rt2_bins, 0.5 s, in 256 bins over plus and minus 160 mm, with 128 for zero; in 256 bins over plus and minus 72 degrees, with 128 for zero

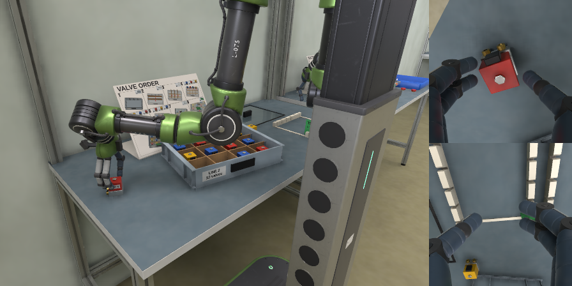R 287 -512 152, 0 0 -100, -100 0 0, 44, tips 0 -31 146, 12 30 147, -12 30 147. L 396 437 50, 0 0 -100, 58 -82 0, 53, tips 0 36 146, 12 -35 147, -12 -35 146. Base. Camera -367 733 512, 66 -63 -41, -69 -73 1

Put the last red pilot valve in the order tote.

0 128 128 128 128 128 128 168 128 128 128 128 128 128 128 128 128 128 128 128 128 128 128 165 128 124 128 128 132 128 128 132 128 128 128 128
